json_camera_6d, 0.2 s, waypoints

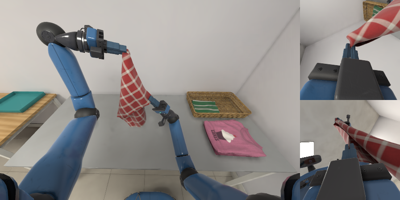R 1 -7 560, -68 -58 -45, -61 9 79, 2. L -110 -206 412, 93 2 38, -36 31 88, 3. Base. Head 0 42. Camera 1601, 0 -74 -67
{"right": {"position": [0.001, -0.007, 0.560], "rotation": [0.419, -0.809, 0.412, -0.605, 0.089, 0.791], "gripper": 0.002}, "left": {"position": [-0.110, -0.206, 0.412], "rotation": [0.104, 0.950, -0.295, -0.361, 0.313, 0.879], "gripper": 0.003}, "base": [0.000, 0.000, 0.000], "head": [0.000, 0.734]}

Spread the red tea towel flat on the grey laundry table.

{"right": {"position": [0.012, -0.014, 0.563], "rotation": [0.437, -0.830, 0.346, -0.534, 0.071, 0.842], "gripper": 0.000}, "left": {"position": [-0.114, -0.204, 0.421], "rotation": [0.158, 0.889, -0.430, -0.357, 0.458, 0.814], "gripper": 0.000}, "base": [0.000, 0.000, 0.000], "head": [0.000, 0.736]}
